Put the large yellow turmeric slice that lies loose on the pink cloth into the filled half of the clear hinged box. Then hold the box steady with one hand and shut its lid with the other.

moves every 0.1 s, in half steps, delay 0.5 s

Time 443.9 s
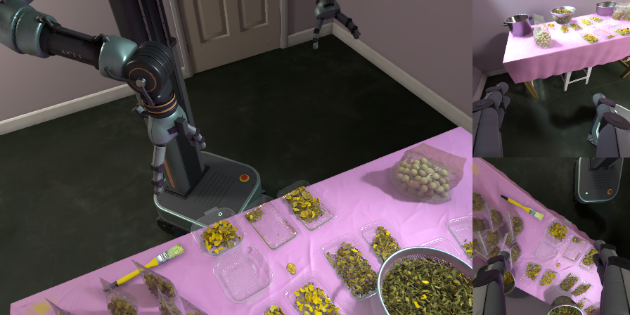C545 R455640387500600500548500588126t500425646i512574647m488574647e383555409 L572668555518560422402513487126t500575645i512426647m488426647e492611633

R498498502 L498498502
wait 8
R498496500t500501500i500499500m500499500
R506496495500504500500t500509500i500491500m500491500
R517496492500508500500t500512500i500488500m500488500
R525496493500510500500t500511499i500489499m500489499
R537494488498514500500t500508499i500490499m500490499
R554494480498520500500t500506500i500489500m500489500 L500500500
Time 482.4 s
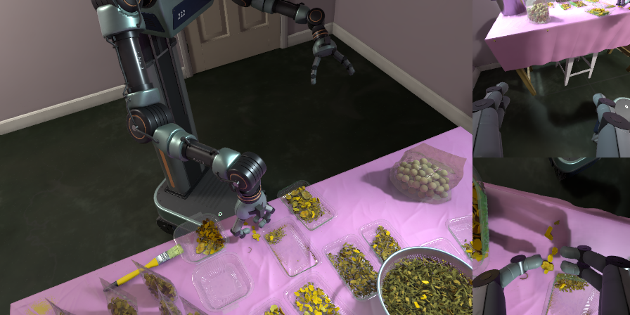C545 R490717395500600500577500563024t500479630i512520630m488520630e426654442 L572706555518560422402513487126t500575645i512426647m488426647e492648633

Ri500500501m500500501
hold
hold
Rt500502501i500499501m500499501
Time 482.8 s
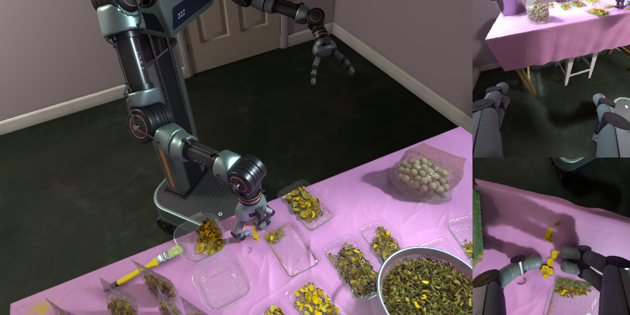C545 R490719395500600500577500563024t500479629i512520630m488520630e427654442 L572706555518560422402513487126t500575645i512426647m488426647e492648633

Rt500505500i500495500m500495500
hold
Rt500504500i500495500m500495500
Rt500503500i500495500m500495500
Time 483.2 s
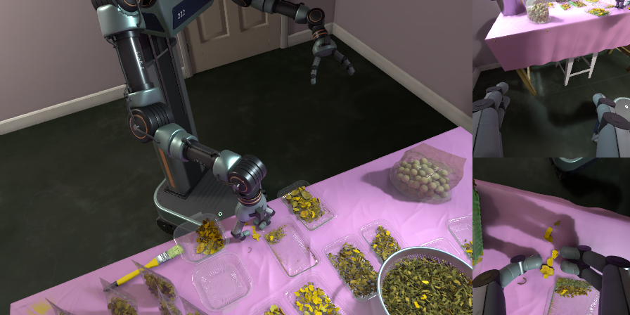C545 R490719395500600500578500563024t500479629i512520630m488520630e427654442 L572706555518560422402513487126t500575645i512426647m488426647e492648633

Rt500503500i500495500
Rt500503500i500495500m500495500
Rt500503500i500496500m500496500
Rt500503500i500496500m500496500
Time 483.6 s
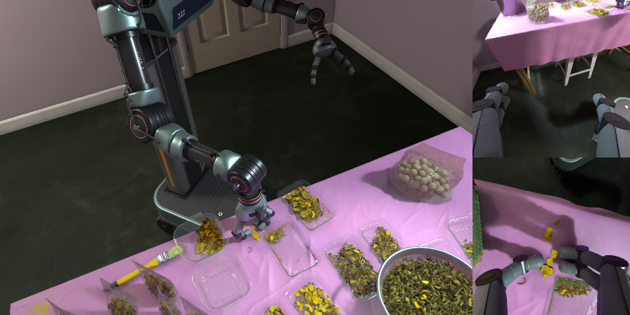C545 R490719394500600500578500563017t500483629i512516630m488516630e427654442 L572706555518560422402513487126t500575645i512426647m488426647e492648633

Rt500504501i500496501m500496501
Ri500496501m500496501
Rt500504500i500496500m500496500
Rt500505500i500495500m500495500
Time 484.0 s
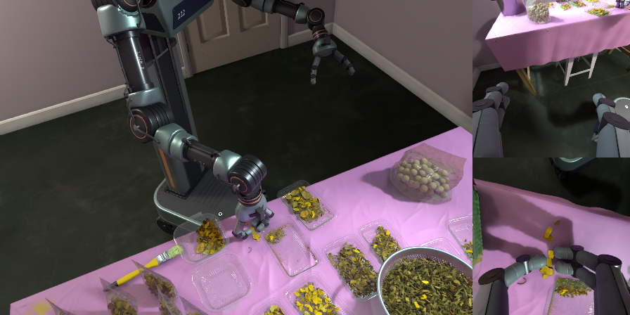C545 R490719394500600500578500563008t500486629i512510630m488511630e427654442 L572706555518560422402513487126t500575645i512426647m488426647e492648633

Ri500495500m500495500
Rt500504500
Rt500502500i500499500m500497500
Rt500503498i500496498m500499499
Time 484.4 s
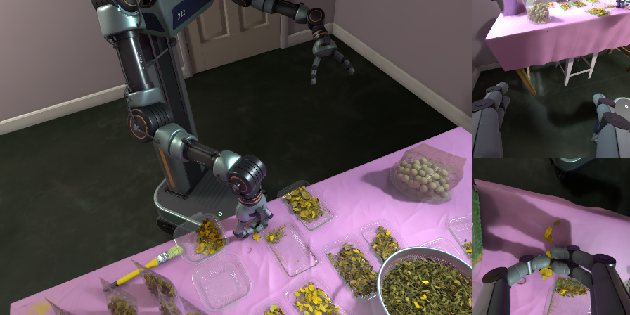C545 R490719394500600500578500563000t500490630i512506631m488507631e427654442 L572706555518560422402513487126t500575645i512426647m488426647e492648633

Rt500503498i500497498m500498498
hold
hold
hold
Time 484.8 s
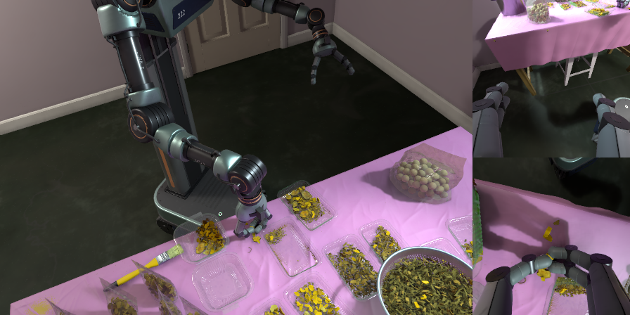C545 R491719394500600500578500563000t500492631i512504632m488502631e427654442 L572706555518560422402513487126t500575645i512426647m488426647e492648633

hold
hold
hold
hold
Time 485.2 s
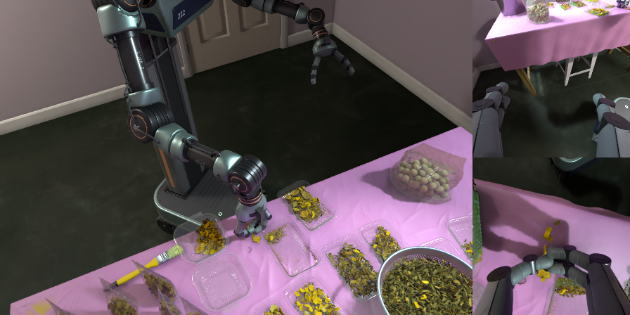C545 R490719394500600500578500563000t500494629i512502630m488501630e427654442 L572706555518560422402513487126t500575645i512426647m488426647e492648633

hold
hold
hold
hold
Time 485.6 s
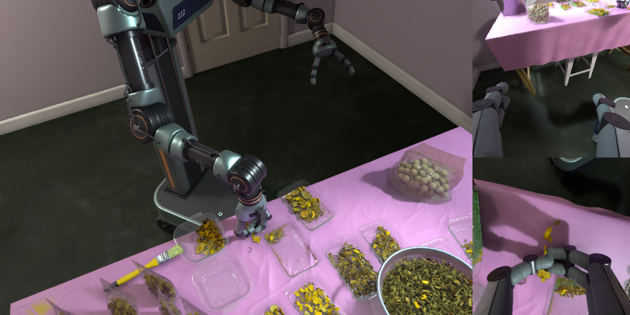C545 R490719394500600500578500563000t500494629i512502630m488501630e427654442 L572706555518560422402513487126t500575645i512426647m488426647e492648633

hold
hold
R496498500
R496496500
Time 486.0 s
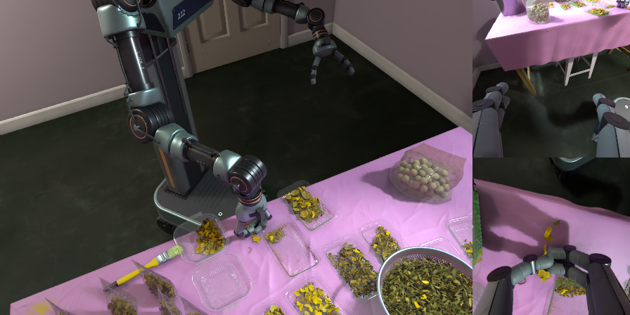C545 R490719394500600500578500563000t500494629i512502630m488501630e427654442 L572706555518560422402513487126t500575645i512426647m488426647e492648633

R498490500
R498484502i500497499
R498476502
R498472500
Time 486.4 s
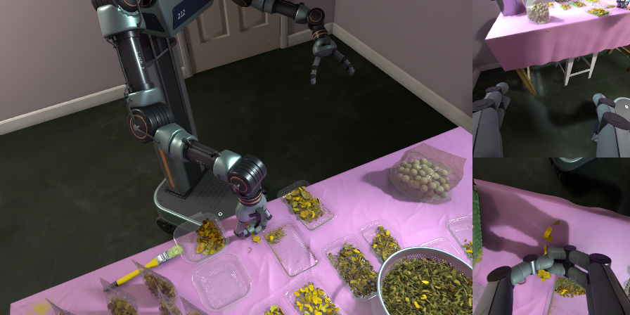C545 R490719394500600500578500563000t500494629i512502630m488501630e427654442 L572706555518560422402513487126t500575645i512426647m488426647e492648633

R498466500
R500462500
R500468500
R500478500t500500499i500501500m500502501
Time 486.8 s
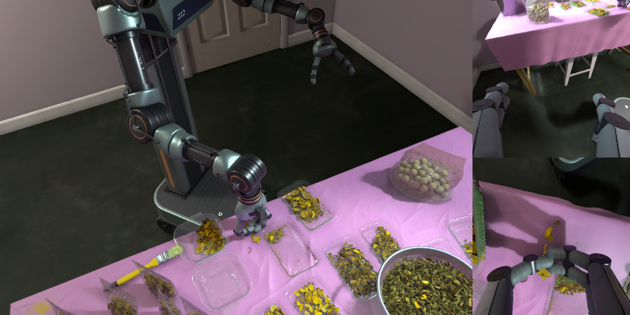C545 R490717395500600500578500563000t500494629i512502631m488501630e426654442 L572706555518560422402513487126t500575645i512426647m488426647e492648633

R498488500t500500499
Rm500502500
Rt500501500i500500499
Rm500500499
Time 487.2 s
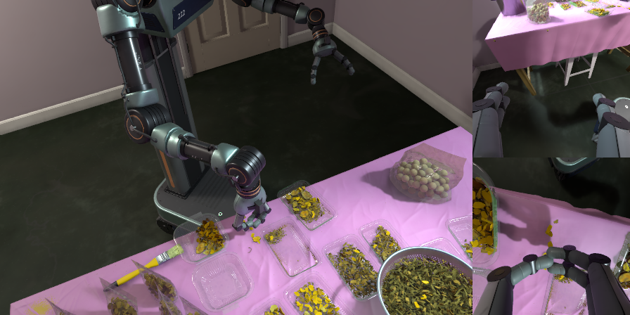C545 R490711395500600500578500563000t500494629i512502631m488501630e425654440 L572706555518560422402513487126t500575645i512426647m488426647e492648633

Rt500502499i500499499
hold
hold
hold
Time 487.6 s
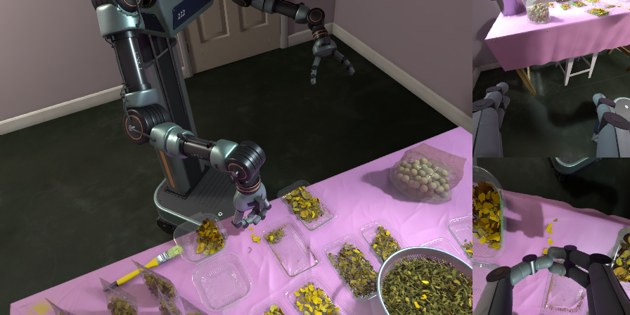C545 R490708394500600500578500563000t500494629i512503631m488503630e425653439 L572706555518560422402513487126t500575645i512426647m488426647e492648633

hold
hold
hold
hold
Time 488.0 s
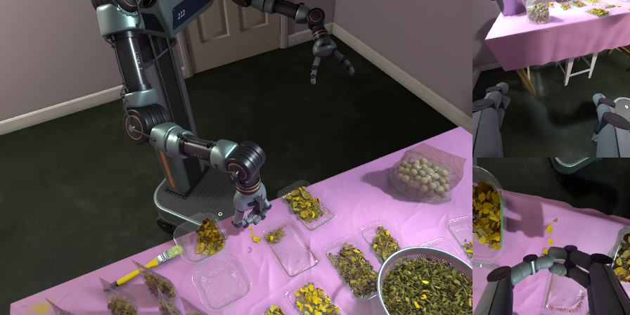C545 R490708394500600500578500563000t500494629i512504630m488503630e425653439 L572706555518560422402513487126t500575645i512426647m488426647e492648633

hold
hold
hold
R496506502500496500500
